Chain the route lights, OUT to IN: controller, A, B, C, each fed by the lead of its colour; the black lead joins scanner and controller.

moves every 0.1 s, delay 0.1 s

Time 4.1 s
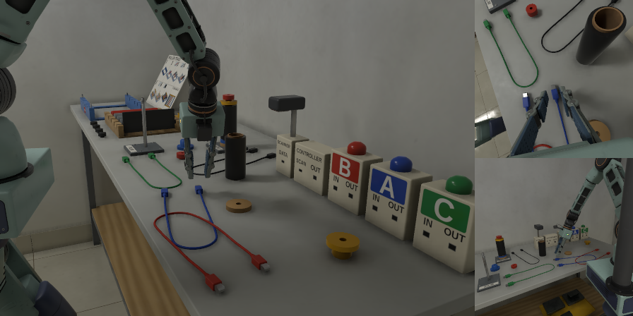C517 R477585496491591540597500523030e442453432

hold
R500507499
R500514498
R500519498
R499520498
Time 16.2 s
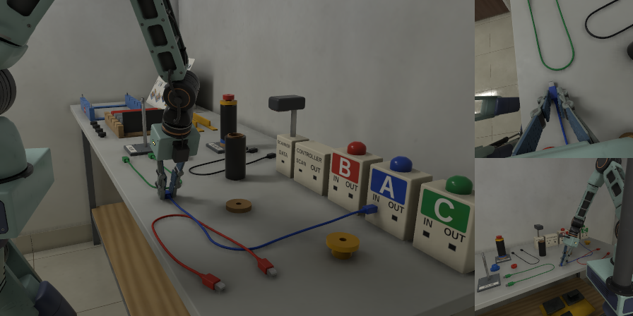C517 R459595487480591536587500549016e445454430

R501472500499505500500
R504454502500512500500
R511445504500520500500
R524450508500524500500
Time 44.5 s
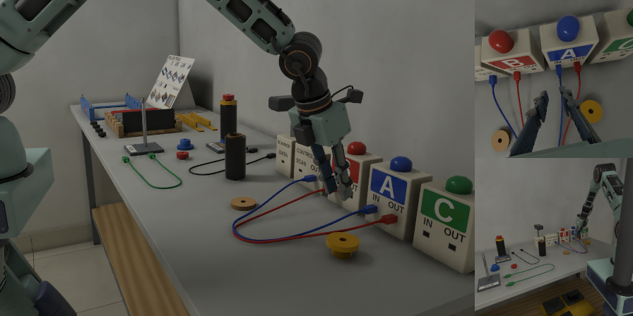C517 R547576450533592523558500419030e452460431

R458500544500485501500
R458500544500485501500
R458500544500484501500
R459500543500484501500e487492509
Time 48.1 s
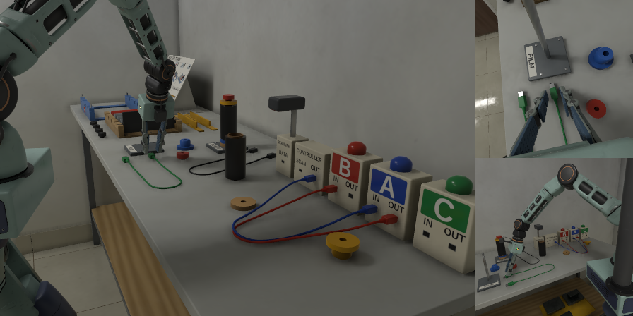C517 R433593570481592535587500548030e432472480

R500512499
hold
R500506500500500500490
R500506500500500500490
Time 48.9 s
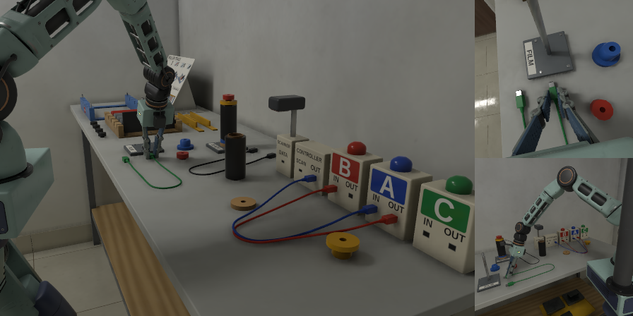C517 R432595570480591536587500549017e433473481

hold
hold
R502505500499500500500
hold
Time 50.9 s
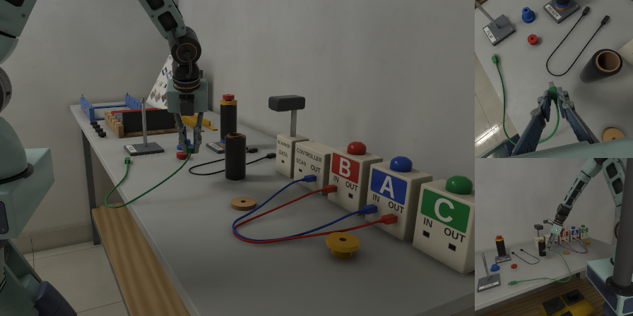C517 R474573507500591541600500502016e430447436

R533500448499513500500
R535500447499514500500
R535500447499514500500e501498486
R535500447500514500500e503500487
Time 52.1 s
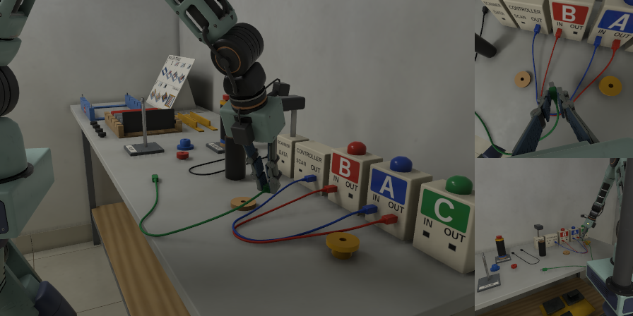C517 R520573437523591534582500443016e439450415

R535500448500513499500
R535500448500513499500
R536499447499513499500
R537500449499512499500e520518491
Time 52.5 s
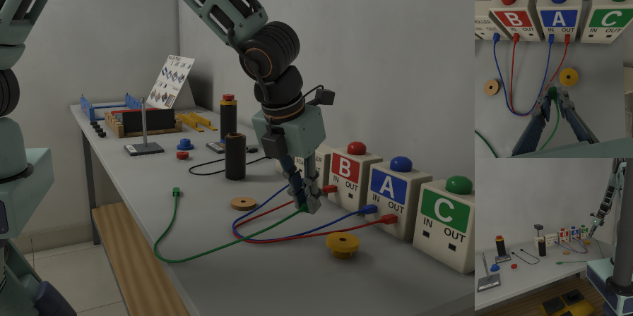C517 R534573417529591529571500430016e445455410

R539500450500511499500
R544500458500511500500
R548500471499511500500
R545501503499510499500
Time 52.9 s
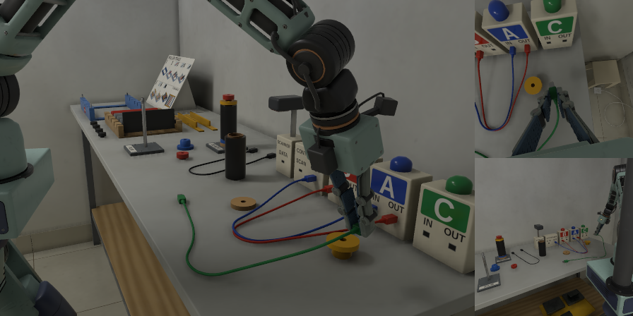C517 R552573397533591524558501419016e455465405

R539504534499509498500
R532516546499509498500
R527529540499508499500
R524531526500505499500
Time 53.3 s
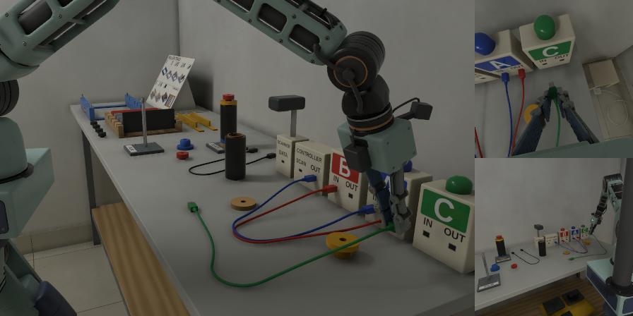C517 R570580411536591518545499411016e467478416

R521523515
R515511509
R510504507
R506500504
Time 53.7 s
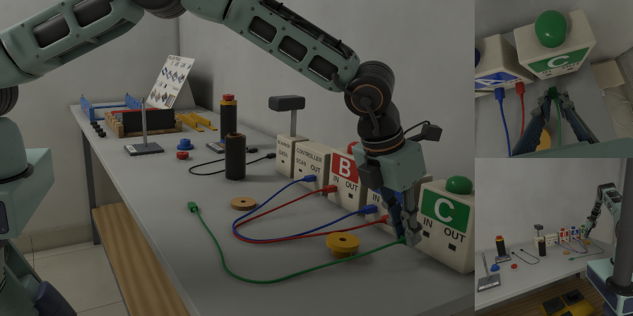C517 R576586416537591517544499410016e472486418

R503499501
hold
R500500500
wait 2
R502500501501500501500
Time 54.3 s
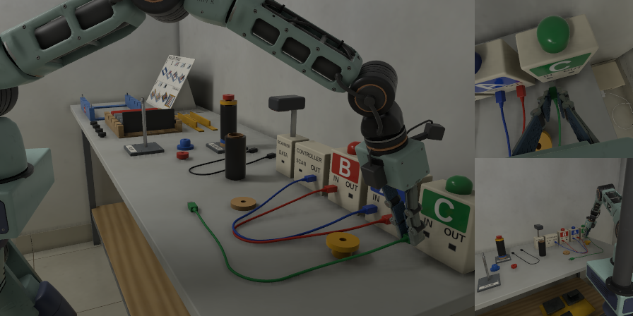C517 R578586417537591517544499410016e473487418

R505500503
R506500503
R505499503
R504500502
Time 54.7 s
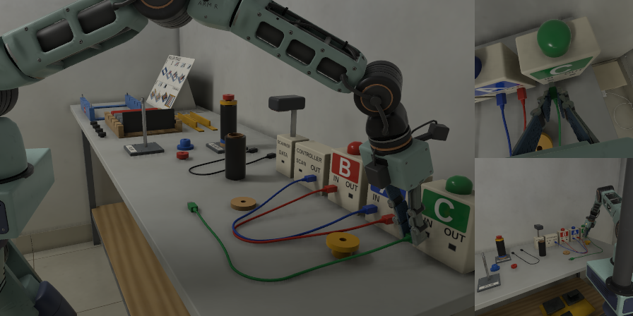C517 R580586418537591518544500410016e474490418

R504501502
R504500502
R504499502
R504499502
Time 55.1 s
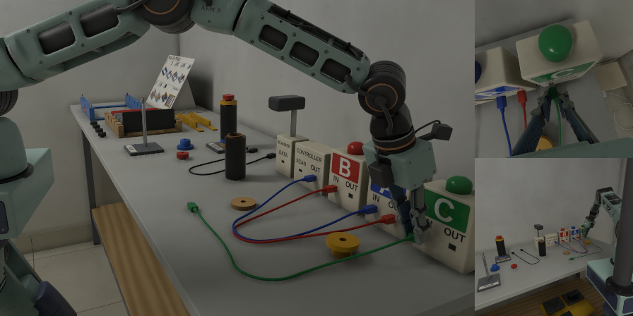C517 R581586418536591518544501410016e475491419

hold
hold
R507501503501500498500
R511502505501500497500
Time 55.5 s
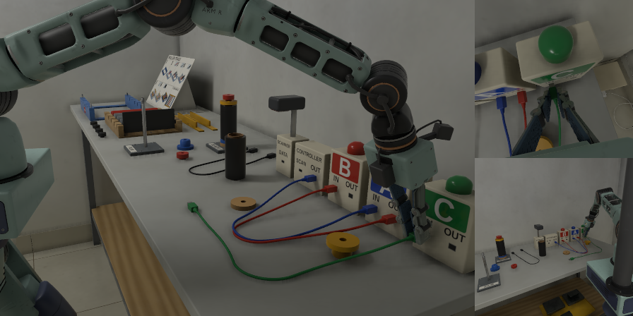C517 R581586418536592518544501410016e475492419

R511503505502500497500
R512503506502500496500
R512503506
hold
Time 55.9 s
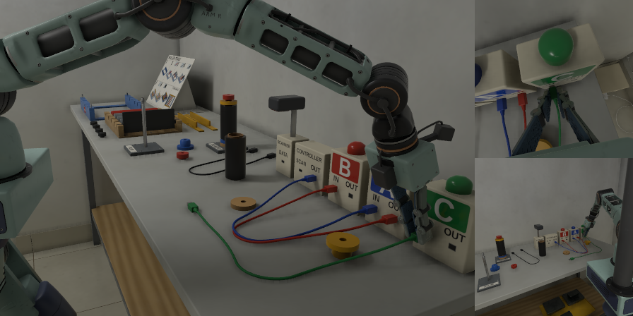C517 R583587419538590520544501410016e475494418

R505501503500501500500
R501500501499501501500
R500500500499500502500
R499500499
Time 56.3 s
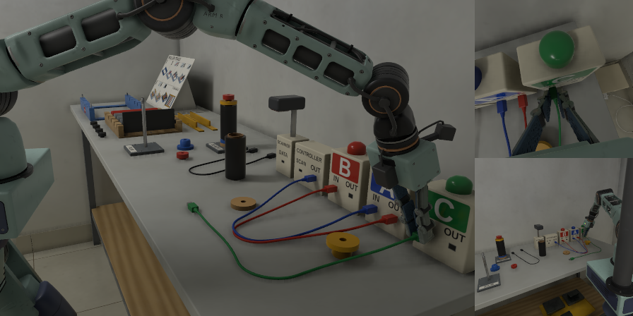C517 R583586419537591519544501410016e475493419

R498500499
R498500499499500500500
hold
hold
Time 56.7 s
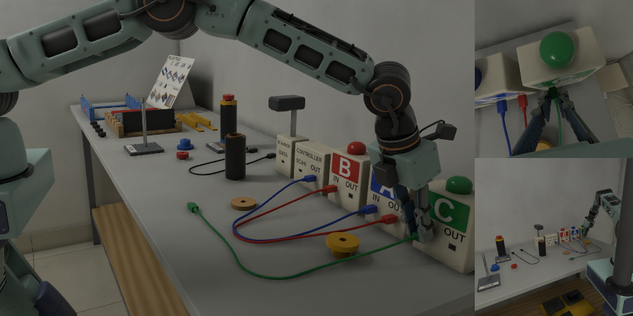C517 R583586419537591518544500410016e475494419

R498500499500500501514
hold
hold
hold
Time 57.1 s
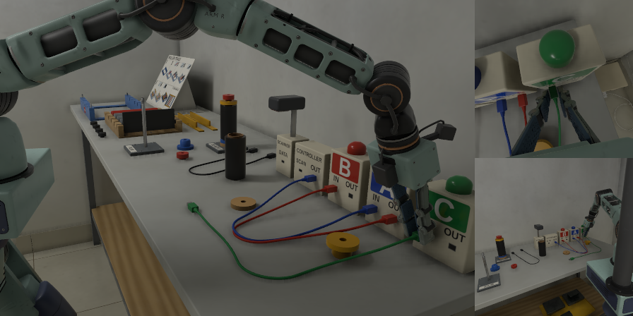C517 R582586419536592518544501410027e475494419

hold
hold
R491490497
R479479495500499500500
R462474501500493500500e476453500
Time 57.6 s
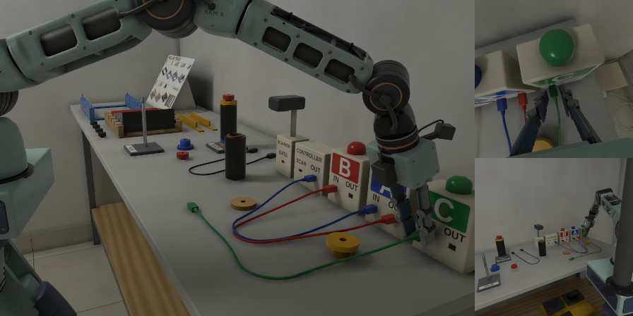C517 R580584418536592518544501410030e472486419

R449480511500486500500e470450498
R443486520500480501500e469455494
R442492524500477501500e472466492
R444497528500474501500e475473492
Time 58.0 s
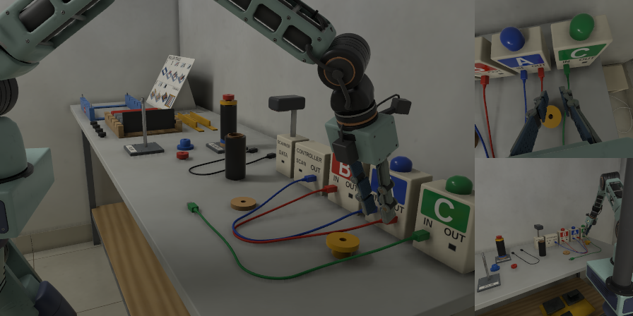C517 R558575424532591525563500422030e459467417

R446499529501472501500e480480493
R449500528501472502500e484484494
R450501527500473502500e486487496
R451500527500472501500e486489498
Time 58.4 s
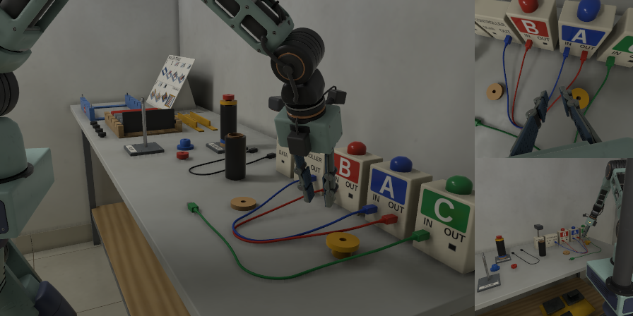C517 R537575434521591535586500449030e452460414

R452500528501472501500
R452500527501473501500
R451500528500473501500
R448500530500473501500
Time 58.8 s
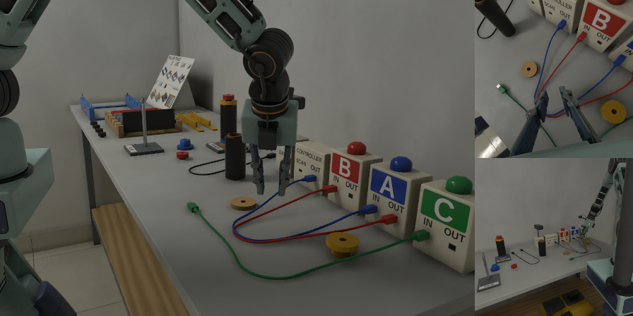C517 R516575446505591540599500488030e445455414

R446501531500473501500
R446503531501475501500
R448505530501478501500
R458510524500484501500
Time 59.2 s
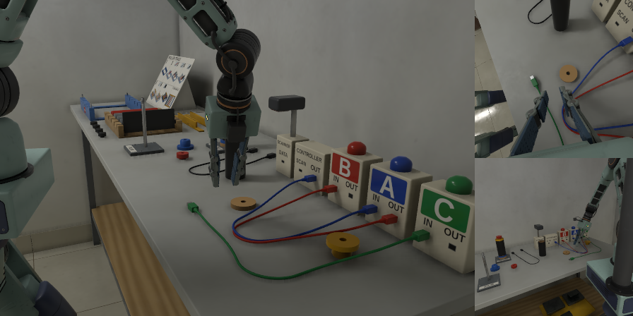C517 R492576460489591539596500528030e439450417

R469514518500489501500
R482517510
R493516504
R499511500500500500500
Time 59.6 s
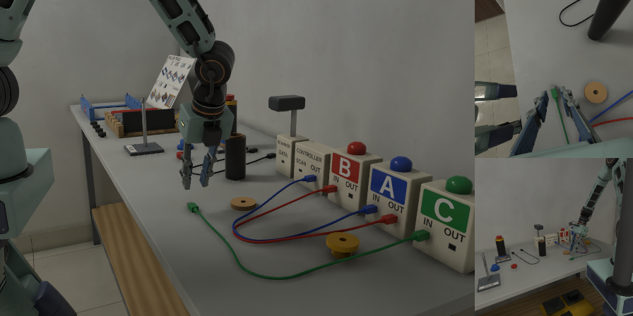C517 R478581468482591536590500544030e439450420

R500505500
R500501500
hold
hold
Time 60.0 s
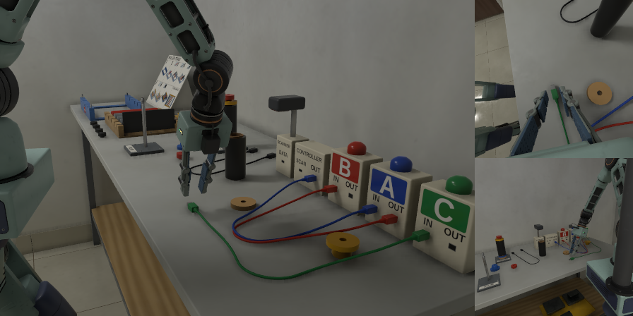C517 R477585468482591536590500544030e441451420

R500507499500499500500
R500514498
R500520498501498500500
R500521498
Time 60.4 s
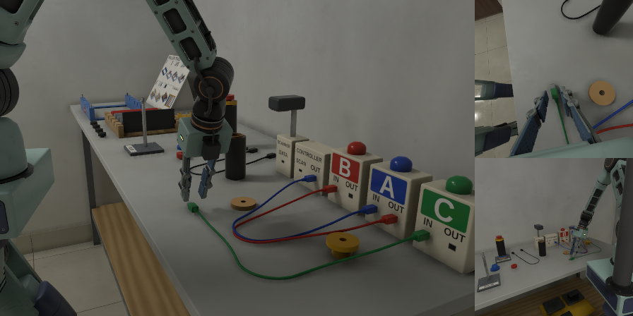C517 R477589467481591536589500545030e444453419

R500517499500499500500
R500512499
R500506500
hold
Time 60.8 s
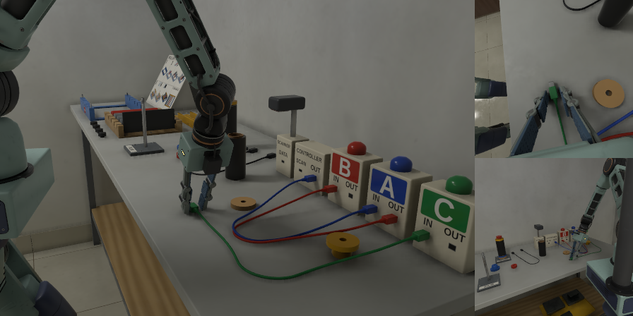C517 R477595467481591537588500547030e449458418

R500503499499500500490
R500503499499500500490
R500503499500500500490
R499503499500500500475
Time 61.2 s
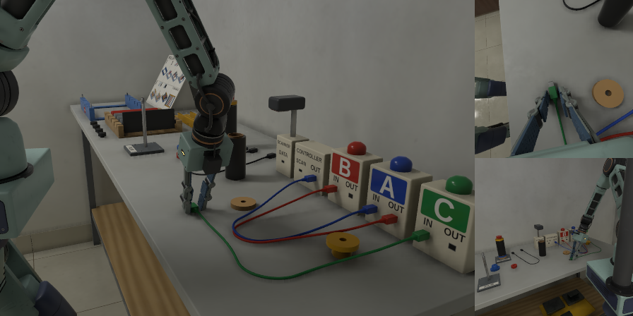C517 R478595467481591536588500547020e449458418

hold
hold
hold
hold
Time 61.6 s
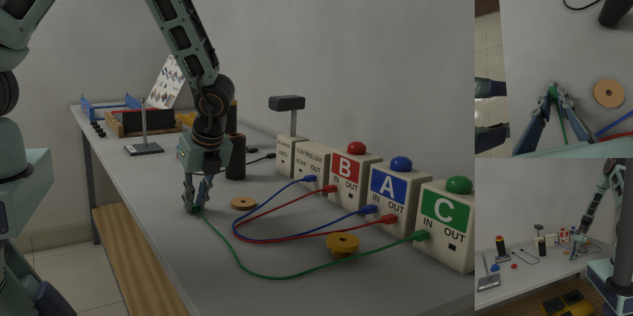C517 R477595467481591536588500547016e449458418

hold
hold
R500488500500503500500e490491505
R502473500499506500500e477482505
R509459499499513500500e467476503
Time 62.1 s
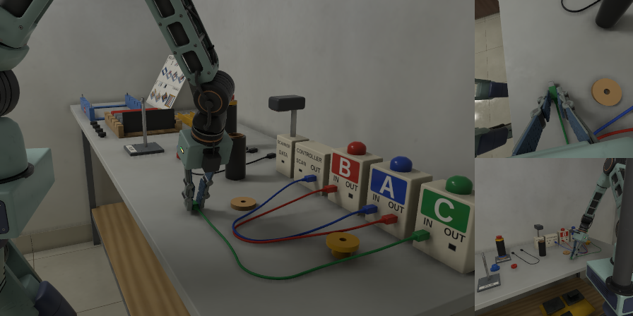C517 R478591467482591537590500544016e448456419

R519454497500521501500e465478502
R531462495500524501500
R539475494500525500500
R544486494500526500500
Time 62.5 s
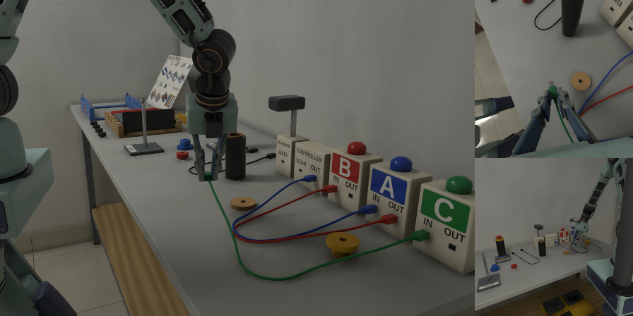C517 R490573465496591540600500510016e434447420

R542493493500526500500
R541497494500526499500
R542499494500526499500
R541500494499526499500
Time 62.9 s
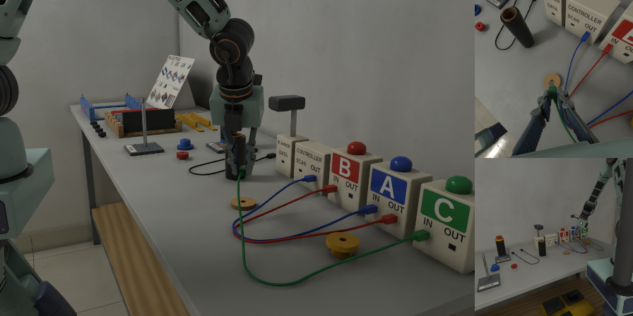C517 R506571462509591539597501475016e436448421

R541501495499526499500
R542501495500526499500
R543502495500526499500
R546505495499526499500
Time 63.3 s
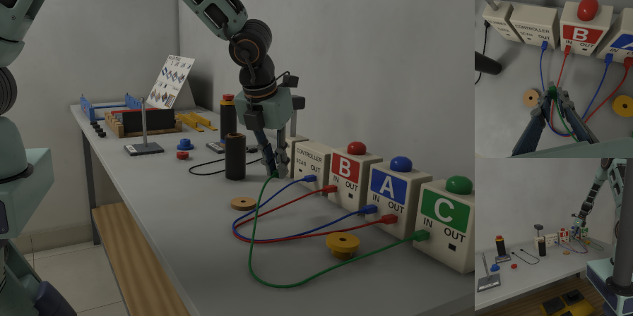C517 R525572460524592533580501440016e441451425

R546510496499526499500
R544522499500525499500
R539532502500523499500
R530532506500515499500
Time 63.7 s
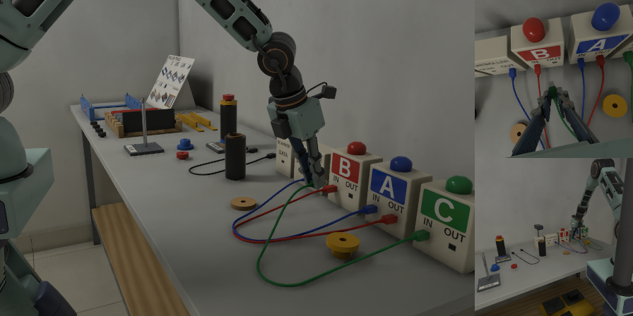C517 R546580459535592520548501412016e453463438

R522524508499506499500
R515513507
R510504506
R505500503
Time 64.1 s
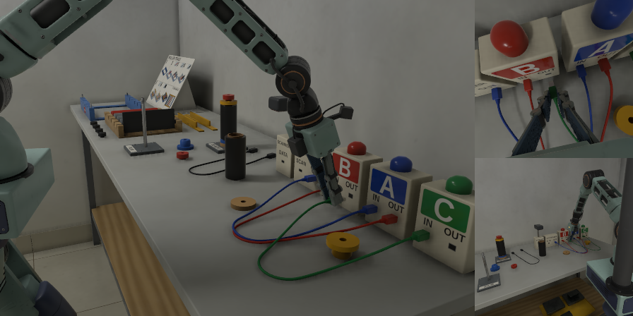C517 R553587462536592517544499410016e458470443

R502500501
hold
hold
R500500500
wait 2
R501498501501500500500
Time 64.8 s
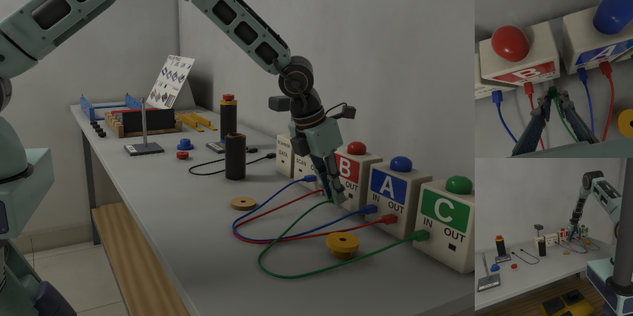C517 R555587463536592517544499410016e459471443

R503497502502499500500
R503498502
R503500502
R504499503
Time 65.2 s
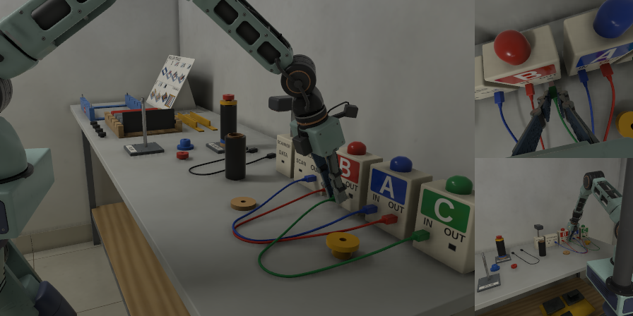C517 R556586463536591519544501410016e460471442

R505499502
R504500502
R504501502
R504501502
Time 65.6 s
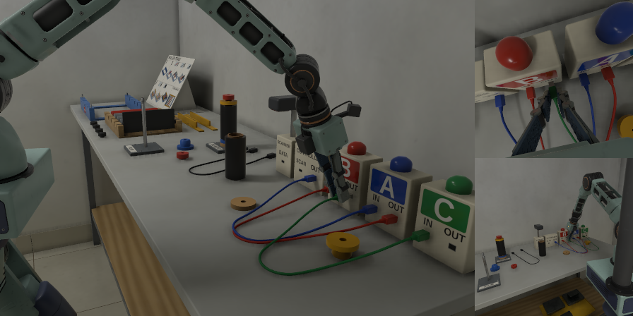C517 R557586464535592519544501410016e461473443

R504500502
R504500502
hold
hold
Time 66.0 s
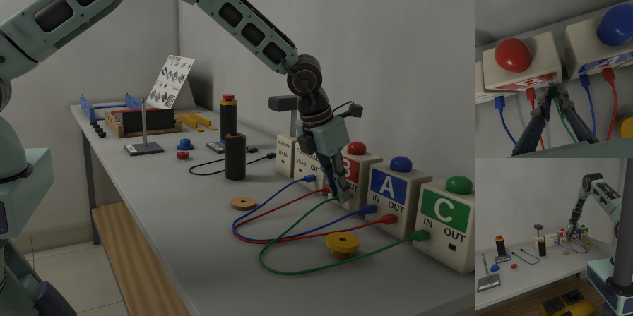C517 R558586464535592519544501410016e461473443

R506500503501500498500
R510501505501500497500
R511502505502500497500
R512502506502500496500
hold
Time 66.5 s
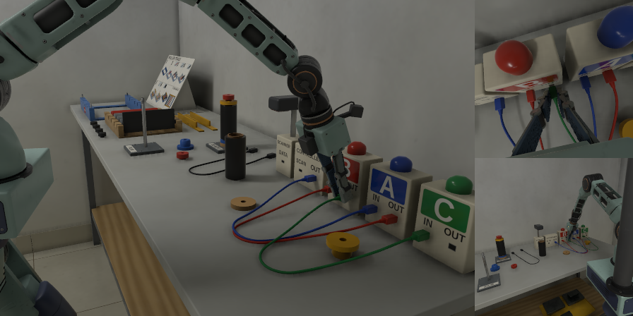C517 R559587465537591520545502411016e462474442

hold
R504500502500500500500
R501499501499500502500
R499499500
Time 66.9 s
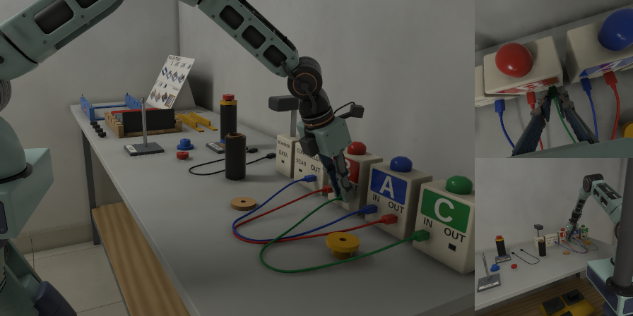C517 R560587465537591520545501410016e462474443

R498499499499500501500e498499505
Re498500505
hold
R497499499500500500500
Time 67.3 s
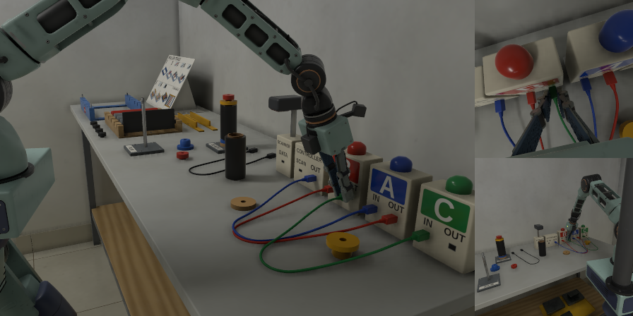C517 R560586465536592519544501410016e462475445

hold
hold
R497499499500500500514
hold
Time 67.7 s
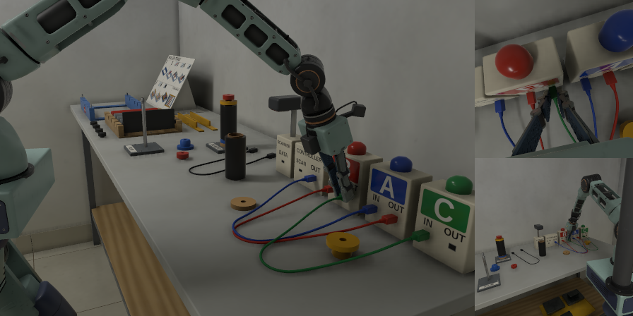C517 R560586465536591519544501410016e461475445

hold
hold
hold
hold
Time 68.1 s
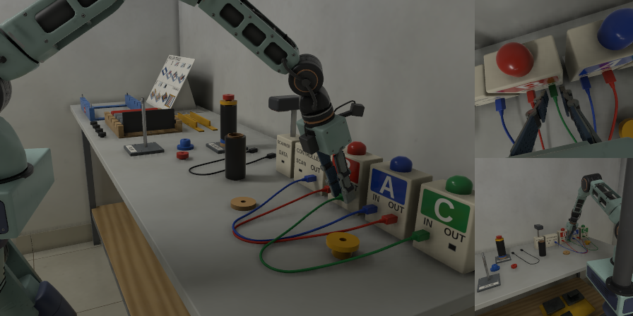C517 R559586465536591519544501410030e461474444

R497486498
R493470497500501500500
R486454498500507499500
R481447501501514499500
